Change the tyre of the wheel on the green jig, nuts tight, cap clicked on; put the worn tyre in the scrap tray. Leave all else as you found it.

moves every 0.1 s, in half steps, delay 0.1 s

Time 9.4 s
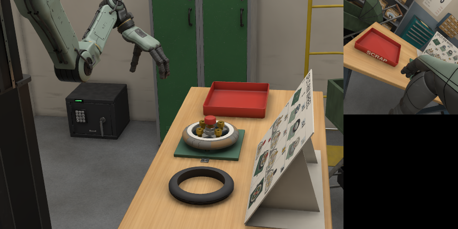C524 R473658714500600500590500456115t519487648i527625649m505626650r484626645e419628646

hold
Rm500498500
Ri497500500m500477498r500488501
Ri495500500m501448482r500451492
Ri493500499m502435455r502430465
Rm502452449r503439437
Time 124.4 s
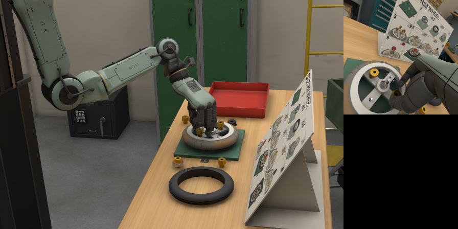C524 R514679630500600500570500429018t523529650i521578650m508552590r487548580e418632606

R494500544
R531502541t500501500
R547502511t501500500
R539500477i500494499
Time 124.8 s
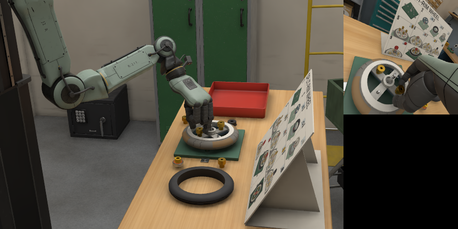C524 R515679637500600499570499429015t519533649i520582650m508552590r487548580e418632608

R504498456i500498500
R469498459
R453498489
R459500521t494506499
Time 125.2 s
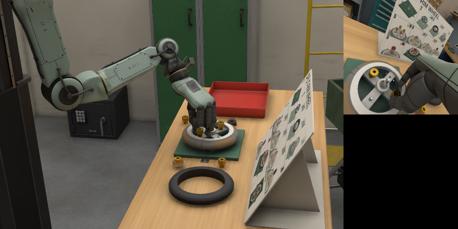C524 R514678630500600500570500429018t522529650i521579650m508552590r487548580e418632606

R496502542
R531502541t500501500
R546500513
R539500477
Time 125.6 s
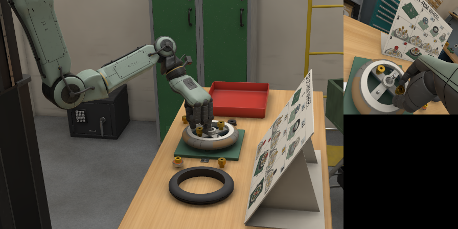C524 R515678637500600499570499429014t519533649i520581651m508552590r487548580e419632608

R504498456
R469498457
R454500487
R457502520t493506499
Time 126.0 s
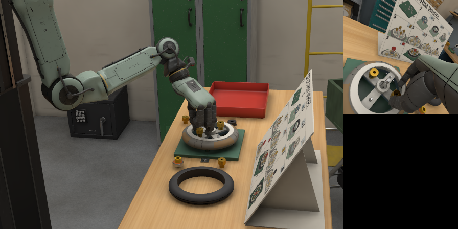C524 R514678630500600500570500429018t523529650i521579650m508552590r487548580e418632606

R494500544t498503499
R531500541t500501500
R546500513t501500500
R539500479i501495499
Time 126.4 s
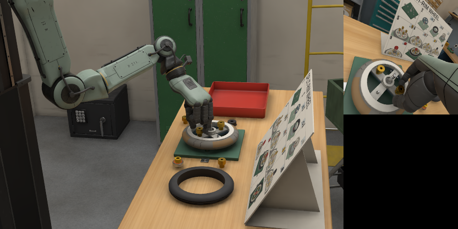C524 R515678637500600499570499429014t519534649i520581651m508552590r487548580e418632608

R504498456
R469498457i499500500
R454500487
R459502521t494506498i500501500
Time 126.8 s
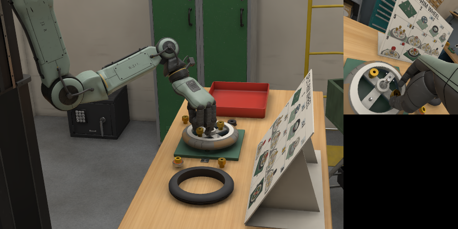C524 R514678630500600500570500429018t523529650i520579650m508552590r487548580e418632606

R496500542t498503499
R531500541t499500500
R546500513t500499500
R539500477i500495499
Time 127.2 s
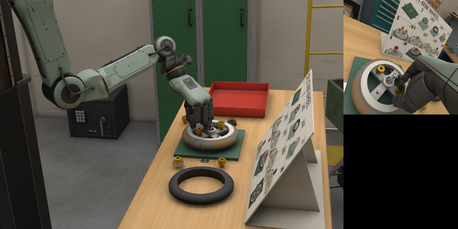C524 R515678637500600499570499429015t519533649i520581650m508552590r487548580e419632608

R504498456i500498500
R469498459i500499500
R454500487t497503500
R459502521t495507499
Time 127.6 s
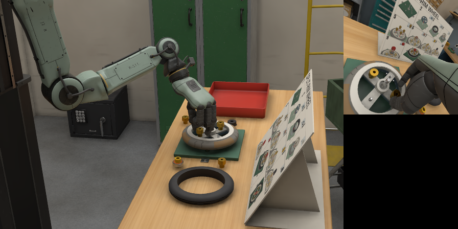C524 R514678630500600500570500428018t522529649i521579650m508552590r487548580e418632606

R494500544t499503500
R529500540
R547500511
R541500477i501494499
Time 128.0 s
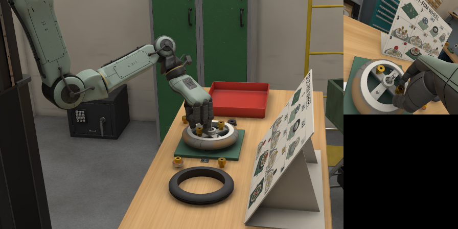C524 R515678637500600499570499429014t519534649i520581651m508552590r487548580e418632608

R506498458i500499500
R469498459
R452500487t497502499
R458502518t494506499
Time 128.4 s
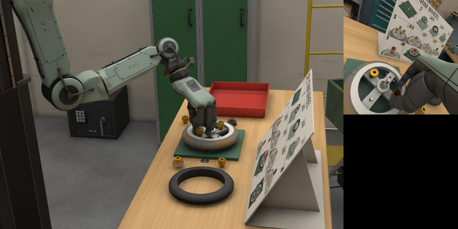C524 R514678631500600500570500429018t522529650i521579650m508552590r487548580e418632606

R496500542
R531500541t500501500
R546500513t501500500
R542500482t501499500i501495499
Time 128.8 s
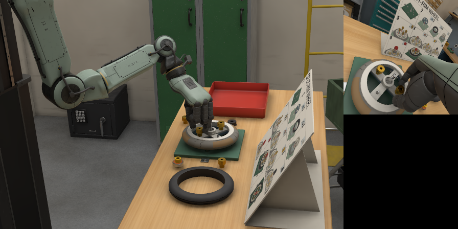C524 R515678637500600499570499429014t519534649i520581651m508552590r487548580e419632608

R525498474
Ri500499500
Ri499500500
Rt499502499
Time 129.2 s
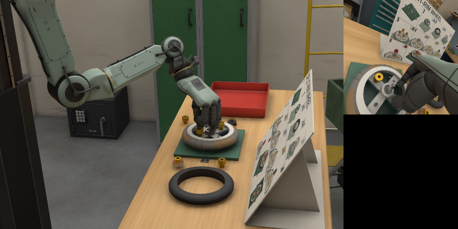C524 R519678634500600500570500429015t520531649i521579650m508552590r487548580e422631609

hold
R496500497t498502499
R479500480
R461500468
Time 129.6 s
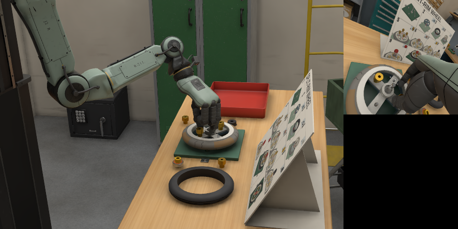C524 R519678633500600500570500429014t521532649i520579650m508552590r487548580e421631609

R453500489t495503500
R460500519t493507499
R494500540t498503500
R529502540t501500500
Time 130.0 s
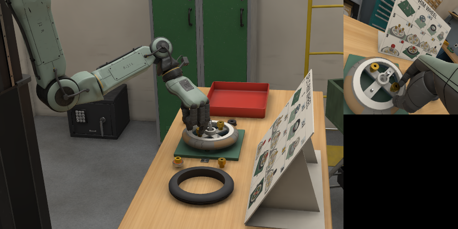C524 R510678634500600499570499429013t518534648i520580650m508552590r487548580e415633605

R546502513i501497499
R541500479t502499500i501495499
R506498456i500499500
R469498457t500499500
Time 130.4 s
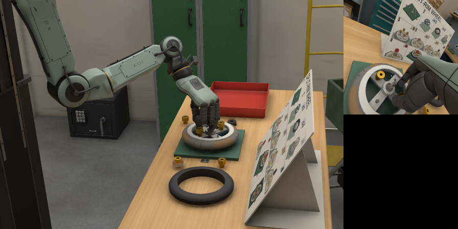C524 R519678634500600499570500429014t520533649i521579650m508552590r487548580e421631609

R452498487
R457500520t493506499
R496502542
R531502541t500501500
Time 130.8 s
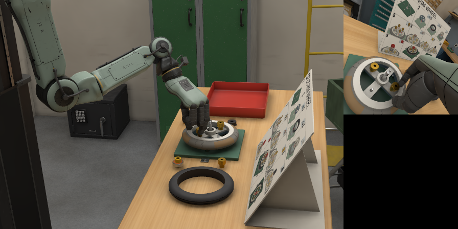C524 R510678634500600500570499429014t519533649i520580650m508552590r487548580e415633605

R546500513
R541500479i501495499
R504498456
R469498457
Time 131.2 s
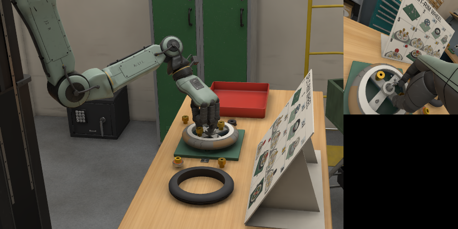C524 R519678634500600499570500429014t520533649i520579650m508552590r487548580e421631609

R454500487i500501500
R459502521t494506499
R494500542
R529500540t500501500
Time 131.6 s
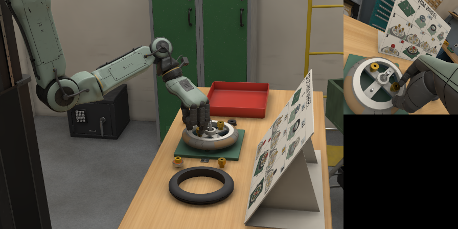C524 R510678634500600500570499429015t519533649i520581650m508552590r487548580e415633605

R546500513i500496500
R541500477i501494499
R506498456i500498500
R469498457
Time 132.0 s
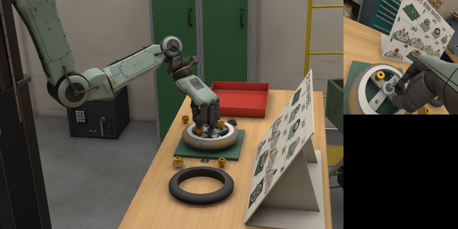C524 R519678634500600499570500429014t520532649i521579650m508552590r487548580e421631609

R452500487
R457502520t494506499
R494500542t498503499
R531500541t500501500
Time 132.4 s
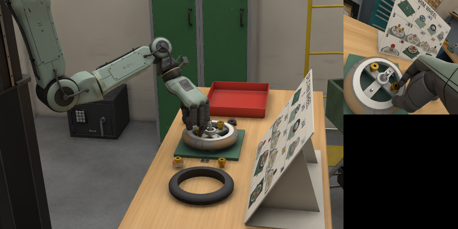C524 R510678634500600500570499429014t519533649i520580651m508552590r487548580e415633605

R546500513
R541500479t500499500i501495499
R506498456
R469498457i500500499
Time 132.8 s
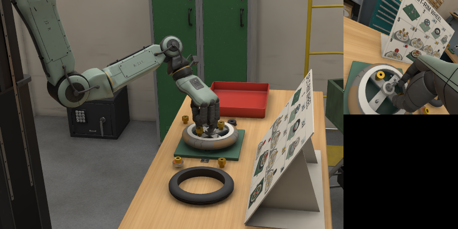C524 R519678634500600499570500429014t520532649i521579650m508552590r487548580e421631609

R452500487i500501500
R457502520t494507499
R496500544t498503499
R531500541t500501500
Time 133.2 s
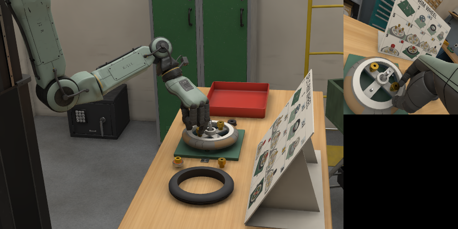C524 R510678634500600500570499429014t519533649i520581650m508552590r487548580e415633605

R547500511
R539500477i501494499
R504498456i500498500
R469498459
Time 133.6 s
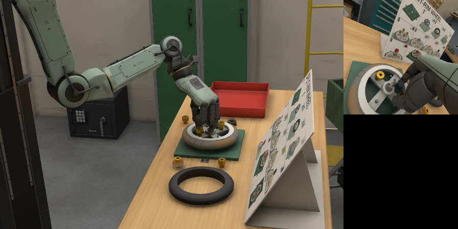C524 R519678634500600499570500429014t520532649i521579650m508552590r487548580e421631609

R453500489
R459502521t494506499
R496500542t499503499
R531500541t500501500
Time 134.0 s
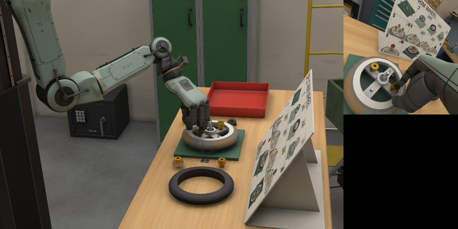C524 R510678634500600499570499429014t519533649i520580651m508552590r487548580e415633605

R546500513t501500500
R539500477i501495499
R504498456i500499500
R469498457
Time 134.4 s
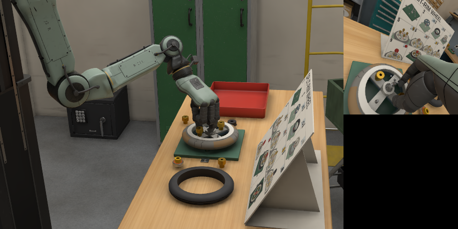C524 R518678635500600499570500429013t520533649i521579650m508552590r487548580e421631609

R454500487t496502499
R459502521t494506499
R496500544
R529502542t500501500
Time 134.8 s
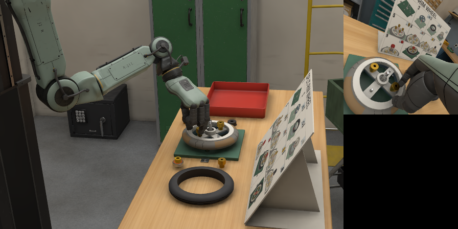C524 R510678634500600500570499429014t519533649i520580651m508552590r487548580e415633605

R537500521
R525500497i501495499
R504500480
R485502475502504500500
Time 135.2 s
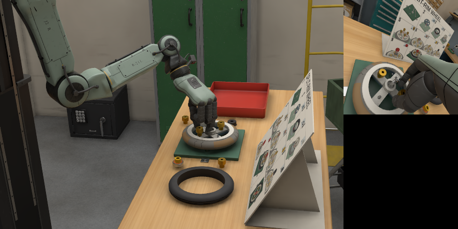C524 R517678636500600499570500429013t519534649i521579650m508552590r487548580e421632609

R485502485500528500500t500499500
R496502497500554500500
R504500503500564500500
R504500503498562500500
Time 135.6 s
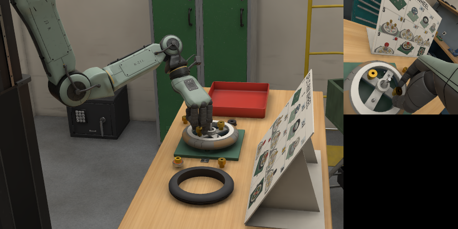C524 R514678634500600500549500413013t519533649i521579650m508552590r487548580e423631610

R502498500498540500500
R498498500
hold
hold
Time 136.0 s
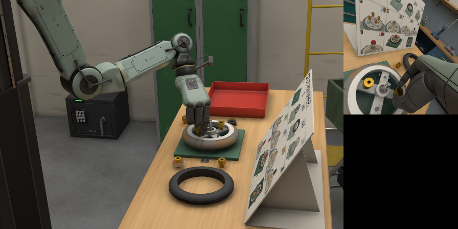C524 R514678634500600500527499404014t519533649i521579650m508552590r487548580e430629615

R502500500t500502500i500498500
Rt500505500i500495500
Ri500495500
Rt500502500i500494500
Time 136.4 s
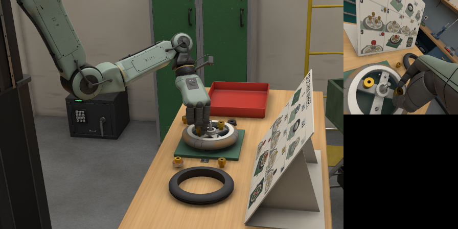C524 R515678634500600499527499404010t519535649i521576650m508552590r487548580e430629615

Ri500499500
Rt501507498i501494498m500500498r500500499
Rt501513496i502489496m500499496r500500496
Rt501517495i502485495
R500500500500496500500m500500496r500500496
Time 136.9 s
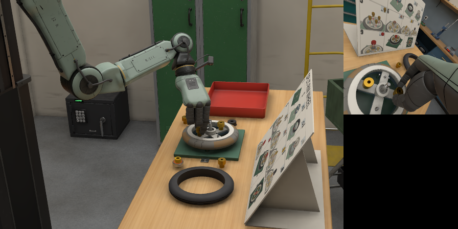C524 R515678634500600499527499404007t520536649i521573650m508552588r487548579e430629615

R500498500500470500500m500500496r500500497
R498498500500442500500m500500496r500500497
R498498498500430500500m500500496r500500497
R498498498502428500500m500500496r500501497
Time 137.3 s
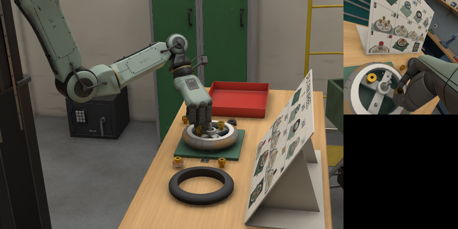C524 R515678634500600499547500412006t519537648i521573650m508552583r487548574e425630612

R498500500502426500500
R498498500500426498500m500500496r500501497
R498498500500430498500
R498498498500432500500m500501497r500501497
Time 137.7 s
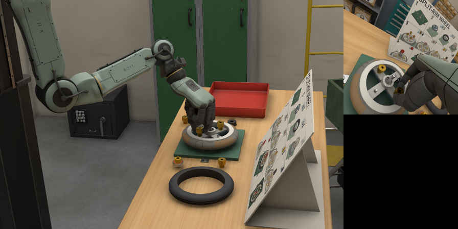C524 R515678634499600499586500450006t520538648i521573650m509552579r487549571e413633603

R498498498502436500500
R498498498502440498500
R498496500502452498500m500501499r500502499
R500492502500474498500
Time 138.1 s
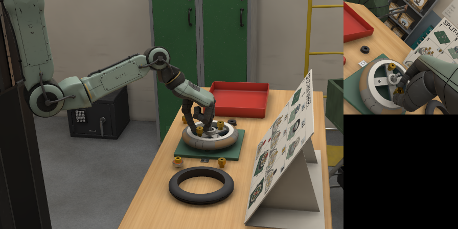C524 R514678634499600499600501496006t519538648i521573650m509553576r487550568e405633599

R498490502
R498494502t502513497i502487496
Rt501508498i501492497
Rt501506499i501494499
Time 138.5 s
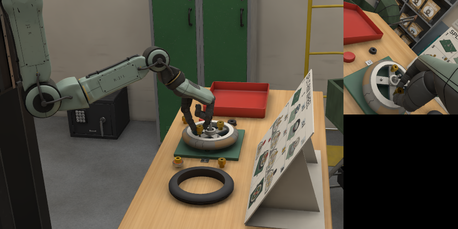C524 R514677634500600499600500507007t519538648i521573650m509554576r487552567e404633598

Rm500500501
R500490500r500499501
R500470500i501493498
R499450496500506500500
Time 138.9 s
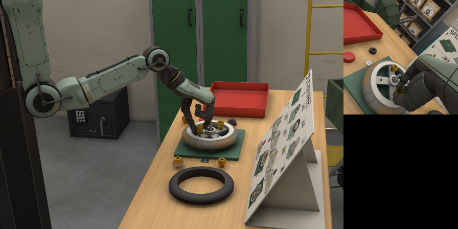C524 R514676634500600499600500507007t519537649i521574651m509554576r487552567e404633598

R497444483500520500500
R492454468500536500500t502507498i501493498
R486484446500552502500t502509497i501491497
R481512429500560502500t502510497i501490497
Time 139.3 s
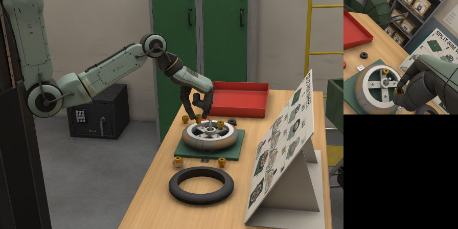C524 R513665630501600500600499493008t519537649i521573650m509554576r487551568e405633599

R481534421500564500500t501512497i501488496r500501499
R483552421498564500500t501513497i502487496m500500499
R483568430498562502500t501515496i502486495
R486576446498552502500
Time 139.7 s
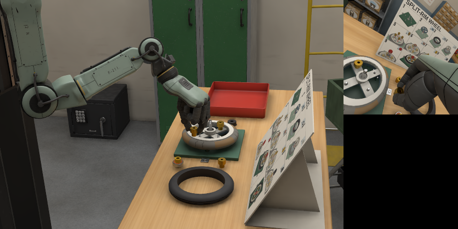C524 R509671614500600500586500448007t520538648i521573650m509554576r487552567e402633598

R493572470498532500500t502515496i503485495
R498560489498516500500
R498542498
R498524498
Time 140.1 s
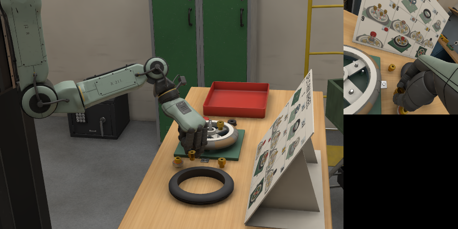C524 R508686607500600500569500428006t519538648i522572650m509554576r487552567e402633598

Rt502513496i501487496
Rt502509498i500491498
Rt502506499i500494499
Ri501493498m500500501
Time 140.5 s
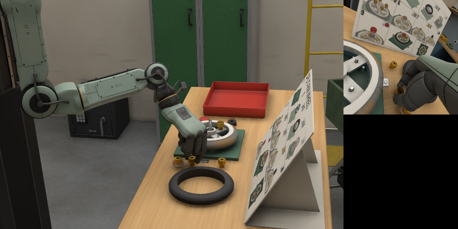C524 R508690607500600500569500427006t519538648i521573650m509554575r487552567e402633598

Rt501504499i501495499
Rt499501500i500499500m499500500
Rt499500500i500501500m500500499
hold
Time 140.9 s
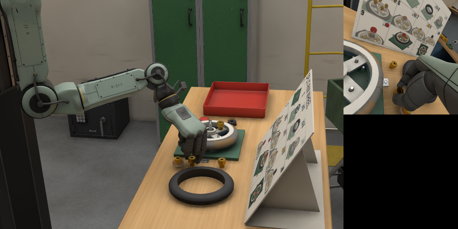C524 R508689607500600500569500427008t520537649i521574651m508554576r487552567e402633598

Rt500500499i500501499
Rt500499499
Rt500496500i499504500
Rt500494500i499507500m500501504r500498505
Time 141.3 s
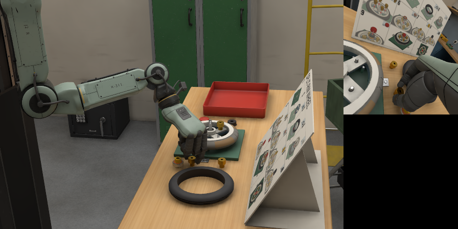C524 R508689607500600500569500427010t519536648i521575650m509554575r487552567e402633598

Ri499506500m500499507r500499506
Rt500498500r500499506
Rm499500506r500499506
Rm499499507r500499505
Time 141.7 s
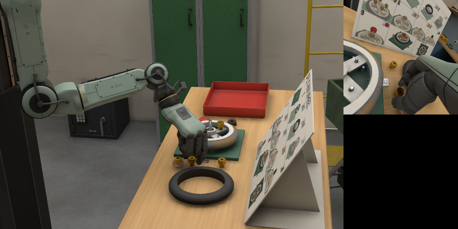C524 R508689607500600500569500427018t519530648i520582650m509553581r487551573e402633598

R500492500r500498505
R500468500i500499500m500499504
R503444507m500500503r500499502
R512426521500504500500
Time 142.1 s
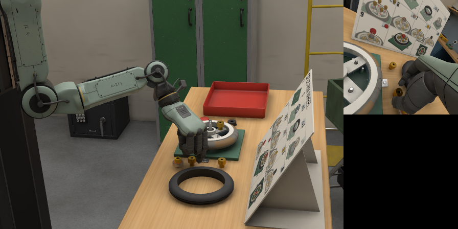C524 R508686607500600500569500427017t519531649i520582650m508552588r487548579e402633598

R525420537500508500500m500501501
R538426556500508500500
R547436572500510502500
R554446582500510502500
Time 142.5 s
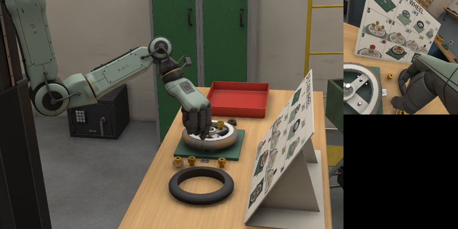C524 R512670614501600500565499424017t519531649i520581650m508552589r487548580e412633602

R557456586500510500500
R556470588500510500500
R553492585502510500500
R547530572502510500500
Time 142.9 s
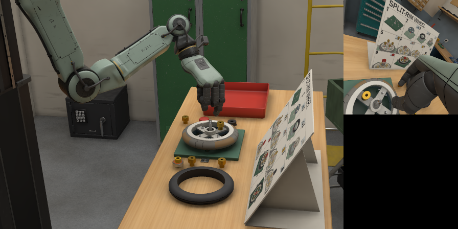C524 R524661633500600499559499419017t519531649i520581650m508553589r487548580e431629614

R535560553500510500500
R517572526
R503566505
R499550496
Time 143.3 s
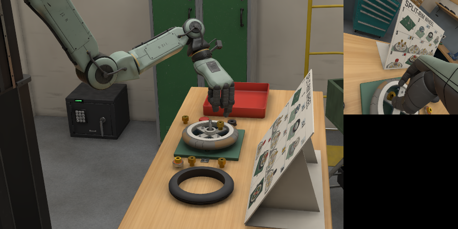C524 R532669645500600499553499415017t519531649i520581650m508553589r487548580e441624622

R499532496
hold
R500504500
hold
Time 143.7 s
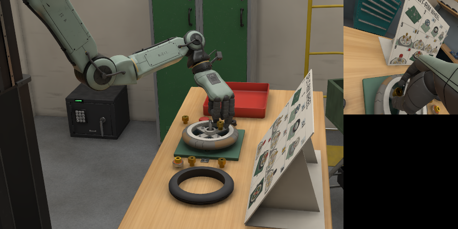C524 R532679645500600499554499416017t519531649i520581650m508553589r487548580e440624621

R498500500
hold
Rt500501500i500499500
R491500494t500502500i500498500
